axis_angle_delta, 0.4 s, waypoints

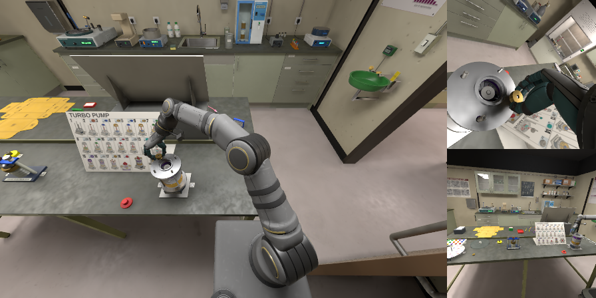R 392 428 199, -2 5 -100, -45 89 5, 23, tips 13 21 105, 20 57 106, 5 58 105. Base. Head 0 50. Camera 17 160 687, 64 0 -77, 0 -100 0

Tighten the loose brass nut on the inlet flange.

position: -0.1 0.0 0.0; rotation: -0.15 0.01 -0.99 0.5; gripper: 0.5; thumb: 0.1 1.3 -0.4; index: -0.1 -0.8 -0.3; middle: 0.0 -0.5 -0.2
base: 0.0 0.0 0.0
